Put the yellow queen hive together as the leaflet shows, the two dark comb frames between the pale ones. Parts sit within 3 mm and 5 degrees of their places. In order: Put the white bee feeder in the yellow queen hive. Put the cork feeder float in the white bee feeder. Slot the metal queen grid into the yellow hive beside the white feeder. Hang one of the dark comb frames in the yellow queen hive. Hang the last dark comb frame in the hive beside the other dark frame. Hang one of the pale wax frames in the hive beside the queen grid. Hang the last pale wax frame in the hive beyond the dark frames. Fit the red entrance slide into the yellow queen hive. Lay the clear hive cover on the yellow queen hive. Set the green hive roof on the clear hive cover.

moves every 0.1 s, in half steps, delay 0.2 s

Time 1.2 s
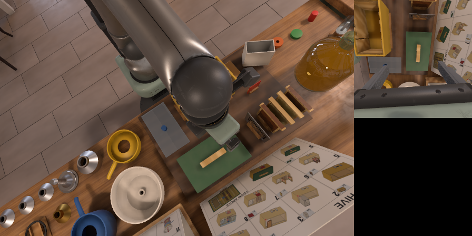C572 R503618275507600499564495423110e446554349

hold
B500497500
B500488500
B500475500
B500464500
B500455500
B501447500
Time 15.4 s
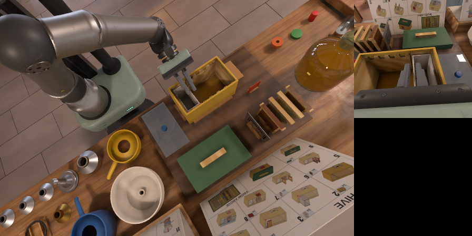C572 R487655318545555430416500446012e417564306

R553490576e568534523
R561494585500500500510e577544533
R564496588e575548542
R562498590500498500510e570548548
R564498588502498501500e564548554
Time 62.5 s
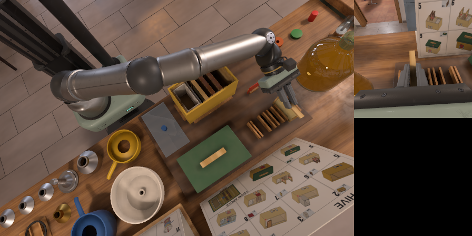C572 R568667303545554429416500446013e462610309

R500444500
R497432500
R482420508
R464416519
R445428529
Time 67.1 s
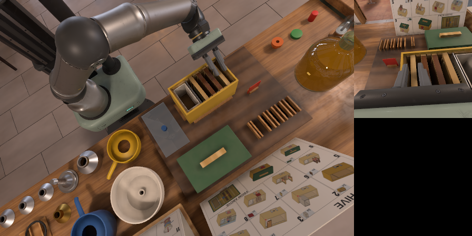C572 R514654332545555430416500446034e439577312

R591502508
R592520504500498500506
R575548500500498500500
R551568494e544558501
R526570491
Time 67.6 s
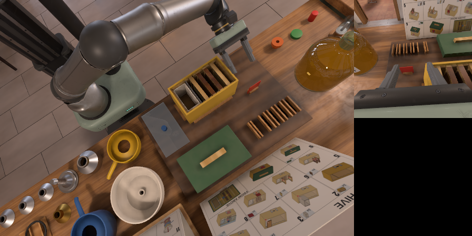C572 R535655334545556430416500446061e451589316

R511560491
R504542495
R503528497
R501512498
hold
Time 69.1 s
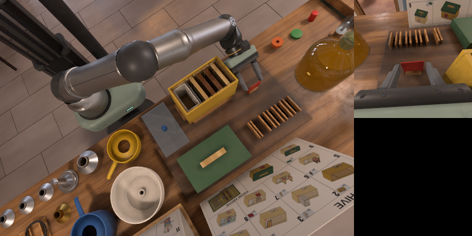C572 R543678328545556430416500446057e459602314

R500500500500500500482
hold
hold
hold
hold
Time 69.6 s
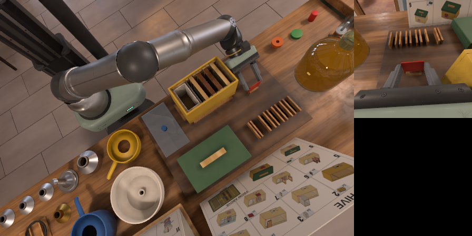C572 R543678328545556431416500446049e459602315

hold
R500480500
R500458500
R496436505
R491426513
R477430538
R463450563498500499500
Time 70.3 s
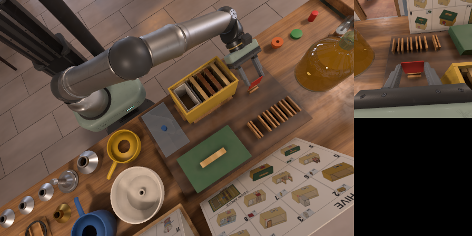C572 R542665329545556431416500446049e455595315

R453476581e494488537
R449498588497500500500e503500542
R452508585497500500500e506506548
R454512577
R463514563498500499500
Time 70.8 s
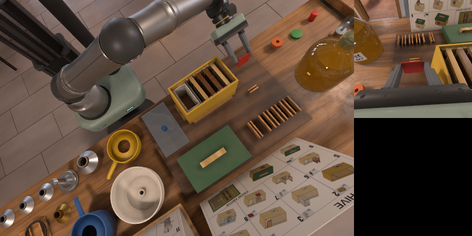C572 R530659351546555430416500446049e453592325

R471512551
R480508535
R487504521
R494502510
hold
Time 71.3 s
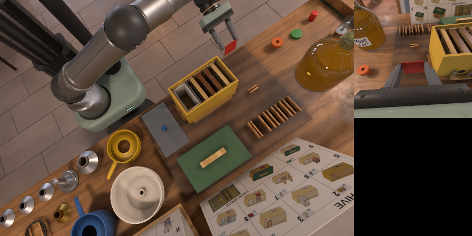C572 R522662363546554430416500445049e454593333

hold
hold
B500492500
B500477500
B500462500
B500452500
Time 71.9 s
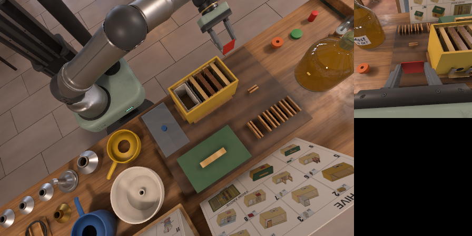C572 R518662362546554429416500446049e450593331

B501447500
B501448500
B500455500
B500467500
B500483500
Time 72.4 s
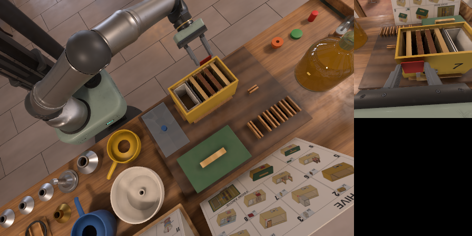C572 R495662347546554430416500445049e427593316

hold
hold
hold
hold
hold
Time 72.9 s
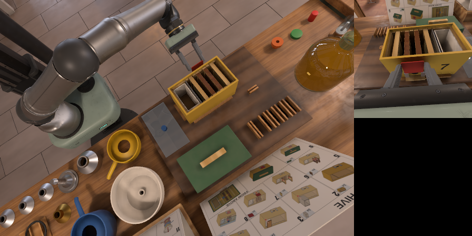C572 R492662344546554430416500446049e423593314

R501504496
R504508490
R505508488
R504508490
R501514493
R500518497
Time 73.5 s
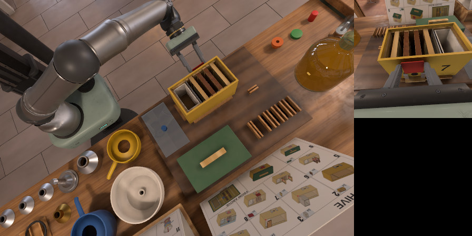C572 R492664342546554430416500446049e424594313

R500520500
R500522500
R500526500
R500526500
R500524500
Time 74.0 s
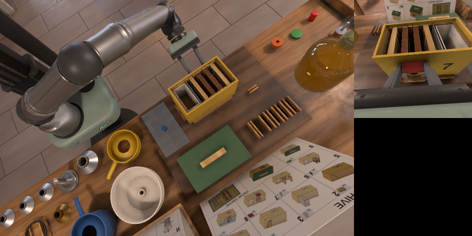C572 R493669342546554430416500445049e426596313

R500520500
hold
R500502500
hold
hold
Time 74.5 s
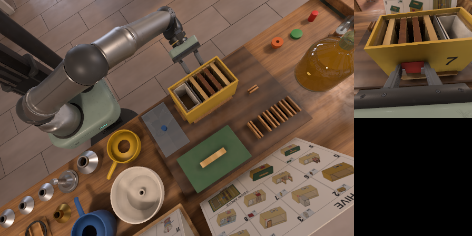C572 R493674342546554430416500446049e427599314

R500500500500500500510
R500500500500500500507
hold
hold
R495494506
R487486518
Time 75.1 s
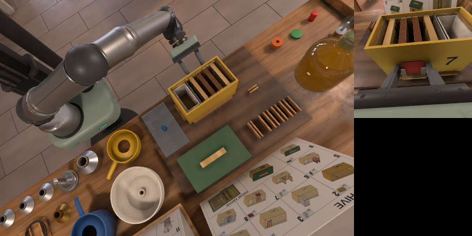C572 R493674342546554430416500445056e427599314

R482468529
R481448534
R473432524
R466428505500502500500
R459442474502504501497e468454467
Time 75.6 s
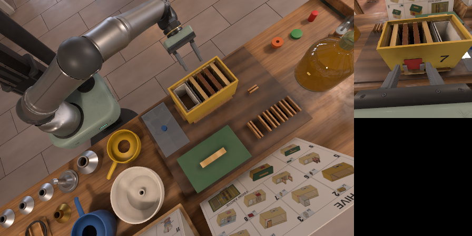C572 R487663349546554430416500445056e423593317

R451464444503504503500
R447482421503504503497
R445494414502504501500
R445500411502506501500
R445500411503506503500e445456444
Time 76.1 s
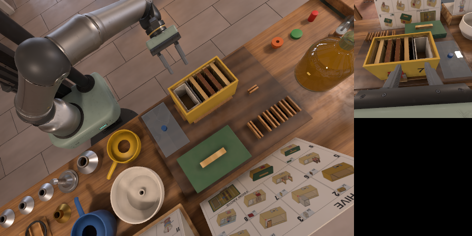C572 R474653333543556429415500448051e411578303

R446498413503506503496e440458447
R448500411503506503500e432458456
R448510414503504503500e434464463
R454528416503504503500
R465548431502504501497
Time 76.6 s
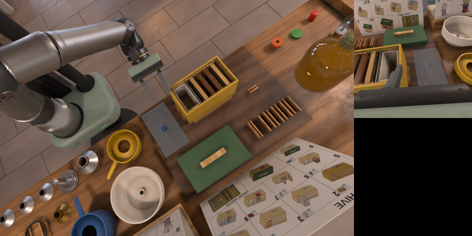C572 R459654308539559429412500452047e393566290

R480564453502504501500
R494568473
R502560486
R502546491e539530486
R501530496
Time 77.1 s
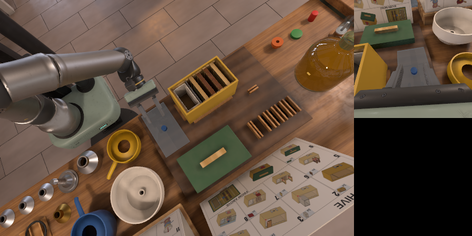C572 R454670296537560429411500454044e397570285

R501516498
hold
R500502500
hold
hold
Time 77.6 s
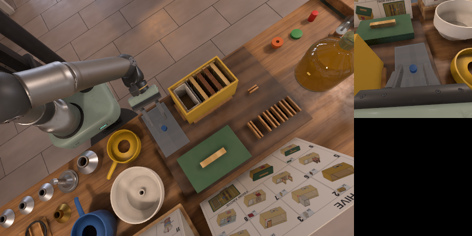C572 R454675295537560429411500454044e401573283

R504516493500500500495
R509532487500498500490
R512538484
R509534484
R508528488
R504518493
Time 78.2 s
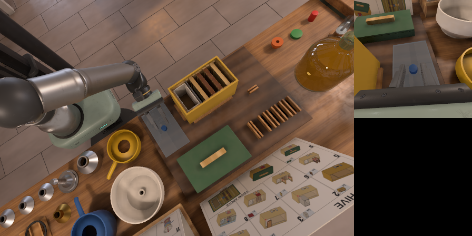C572 R456682292538560429412500453034e406578281

R503508497
R501502498499500502500
hold
R500500500500500500476
hold
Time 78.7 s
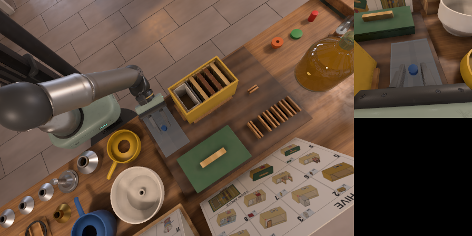C572 R457685291537560429412499453034e408580281

hold
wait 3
R500480500
R500458500e467472498
R497432500e446456501
R500412500e428442509
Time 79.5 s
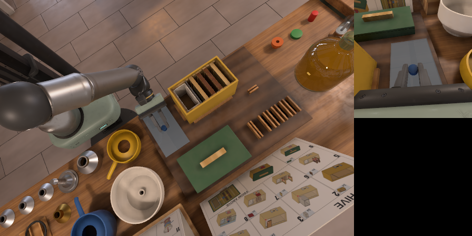C572 R457682291537560429412499453021e405577281

R506398505500494500500e416438517
R516398509500486500500
R525414517500474500500
R534436522500466500500
R537456525498464499500
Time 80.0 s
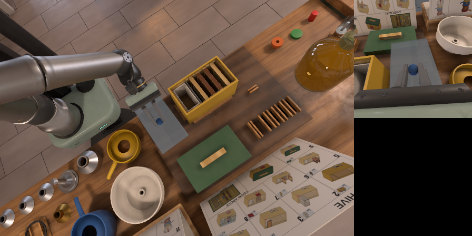C572 R459657292543560433416500446021e382561285

R536470526498464499500
R536478526500462500500
R536484526500462500500e476494494
R534490528501464498500
R536494526501464498500
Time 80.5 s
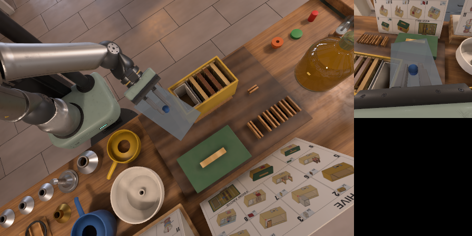C572 R469647300563560451440499420021e371557287

R534496528500462500500
R534498528500462500500
R533500526501464498500
R532502528501464498500
R532502528500462500500
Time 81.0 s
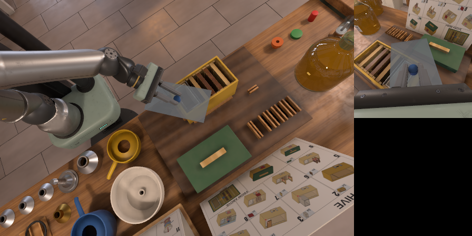C572 R479645307577560477472499404021e371558282

R530502526500462500500
R530502526500464500500
R530504526500464500500
R530504529501464498500
R529506528501464498500
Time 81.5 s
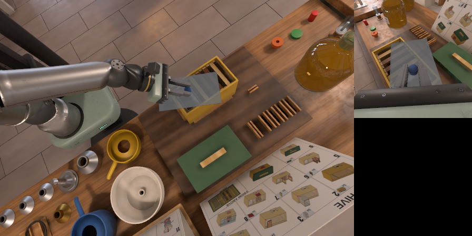C572 R488646315580560505507499400021e375563273

R526508525500466500500
R523510523500468500500
R520512520500474500500
R517516515500480500500
R511518509500486500500
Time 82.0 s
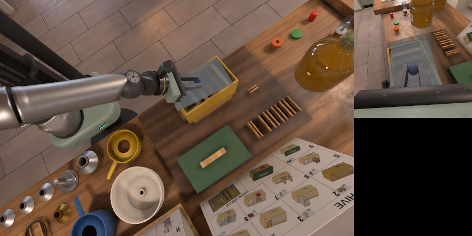C572 R495649322574560531539500408021e383567270

R506518502
R500510503501498498500
hold
R500500497500500500500
hold
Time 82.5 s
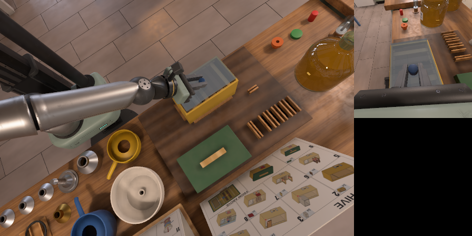C572 R497653324571559537547500412021e387571266

R500498500
R500500500
R500506500
R500512500
R498512499
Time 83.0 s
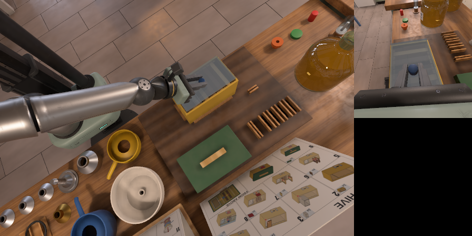C572 R497653324571560537547499412021e387571266

R498514499
R500512500
R500510500
R500506500
hold
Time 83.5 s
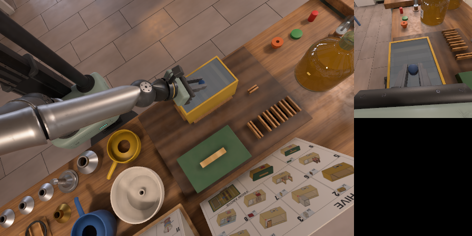C572 R497657324571560537547500412021e389575261

hold
hold
R500500500500500500510
R500500500500500500509
hold
hold
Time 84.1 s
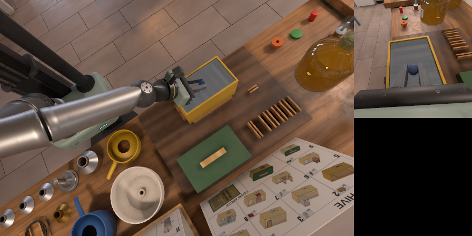C572 R497657324571560537547500412031e389576261

R500492497499500502500
R497478495499500504500
R496468480
R497468455499498502500
R497480431499498502503
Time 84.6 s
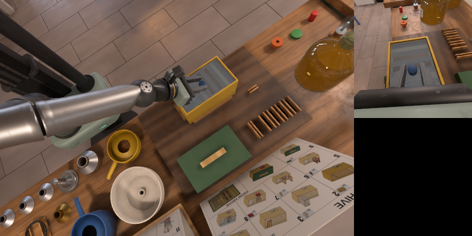C572 R497654323570561537547500412030e385568270

R497498415499498502500
R501516402500496500500
R501522399500496500500
R499522401500496500500
R501520402501496498500
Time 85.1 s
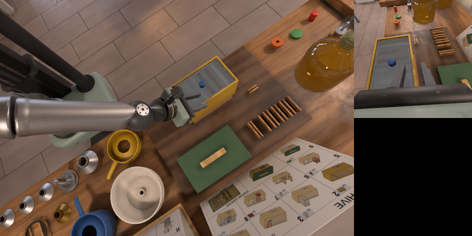C572 R496653301569562539549500413033e381567269

R502522401501496498503
R499522401500496500500
R500522406500498500500
R503526418501498498500
R507530434503498497500
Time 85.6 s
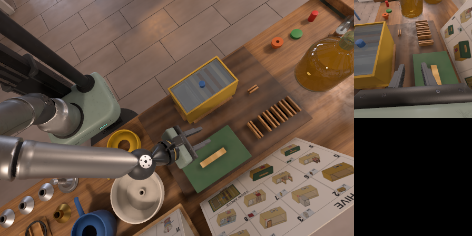C572 R496659273567561542553500415036e382574257

R511534457502498494500
R513532477502498494500
R512524492504500495500
R507514501
hold
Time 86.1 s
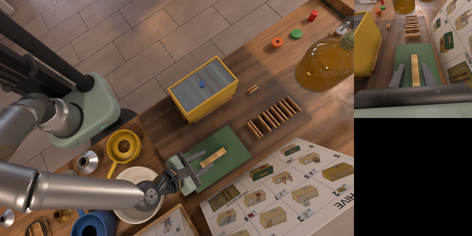C572 R499667260569557545555500416036e385583247

hold
hold
R508516507500500500497
R515532510500500500494
R518536513
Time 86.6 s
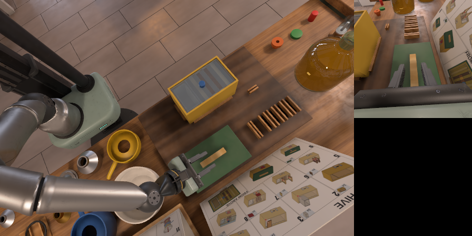C572 R500669261569557545554500416034e386585246

R516534512
R513528509
R509520505
hold
hold
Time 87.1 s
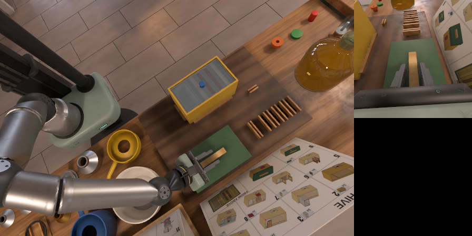C572 R504678264569557545554500416030e390591243

R500500500
R500500500500500500479
hold
hold
hold
hold
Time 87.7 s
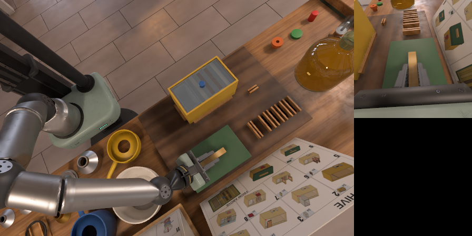C572 R504678264569557545554500416020e390591243

hold
R500482500
R500462500
R500438503
R500420506
R498406517
R496406529
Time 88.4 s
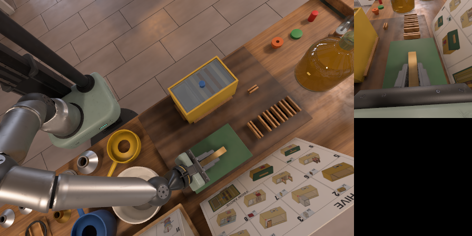C572 R504668264569557545554500416020e388583250

R495416549
R494430570
R493450587
R489466594
R488480599
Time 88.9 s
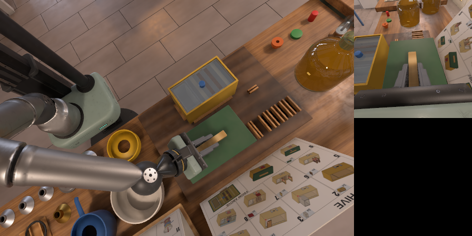C572 R503645277569557544554500416020e382569265

R488488601
R489490600
R489490600
R490494593
R491498583
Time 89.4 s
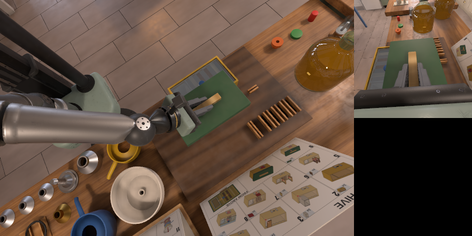C572 R500641305569557544554500416020e380563276

R491508567500498500500
R493516547
R496518526
R498516511
R500508503
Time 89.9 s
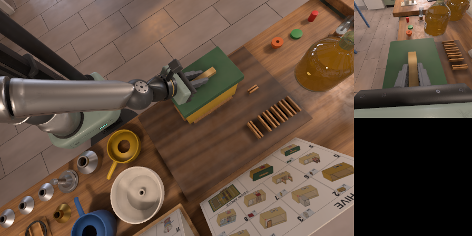C572 R497643324569557545555500416020e382564277

hold
hold
hold
R500508500
R500514500501502498500
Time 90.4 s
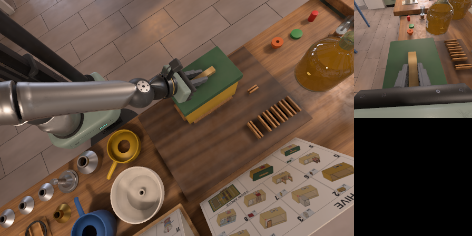C572 R497645325569557545555500416020e383565276

R500514500
R500512500
R500512503
R500512500
R498510499
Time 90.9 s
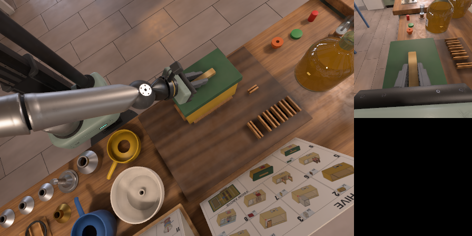C572 R498649325570556545554500416020e385569268

R500508500
hold
R500502500
hold
hold
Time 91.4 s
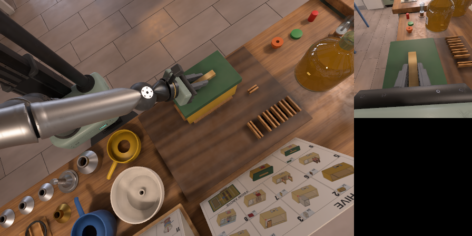C572 R497651325570556545554500416020e386572264

R500500500500500500510
hold
hold
hold
R498498499
R497486497
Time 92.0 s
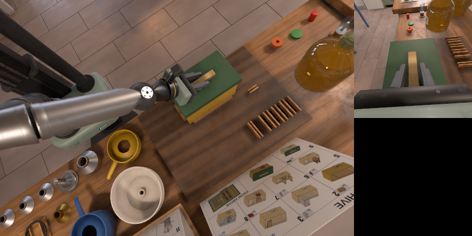C572 R497651325570556545554500416030e386572264

R494472495
R485454492
R476444484
R471442482
R469446481
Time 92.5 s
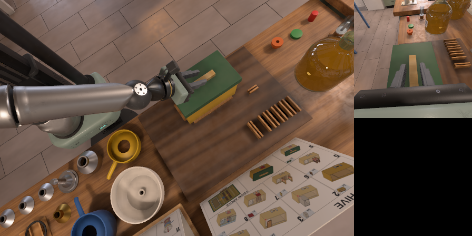C572 R494641322570556545554500416030e378562278

R472454483
R479462487
R487474491
R491484495
hold
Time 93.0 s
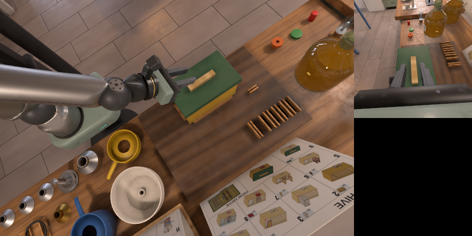C572 R487629318570556545554500416030e366555289

R498498499
hold
R500500500
hold
hold
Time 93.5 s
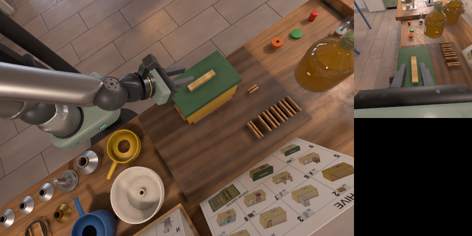C572 R487628318570556545554500416030e365555290

hold
hold
hold
hold
hold
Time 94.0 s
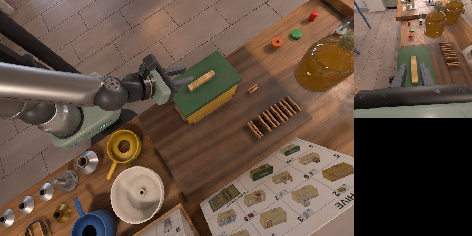C572 R487628318570556545554500416030e365555290

hold
hold
hold
hold
hold
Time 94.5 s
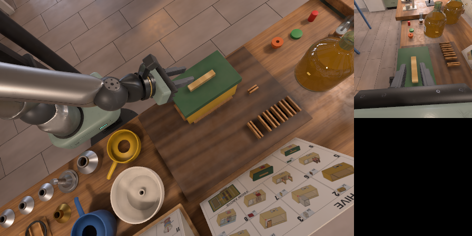C572 R487628318570556545554500416030e365555290

done
